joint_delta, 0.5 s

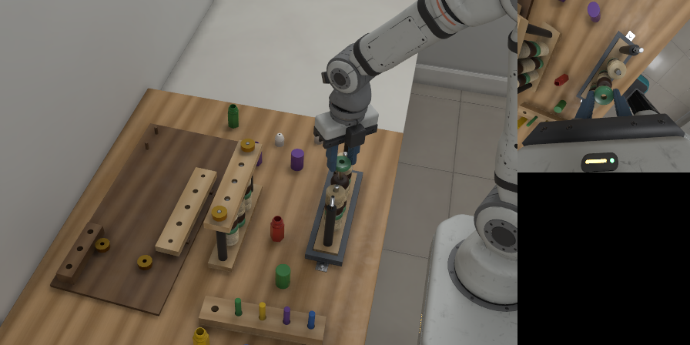R joints 24 6 135 0 39 26, 371 -137 166, 0 1 -100, -76 -65 0, 34. Torso joints 509. Base. Camera 274 777 1082, 19 -66 -72, -96 -27 -1

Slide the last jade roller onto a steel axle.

R501510503499488499466
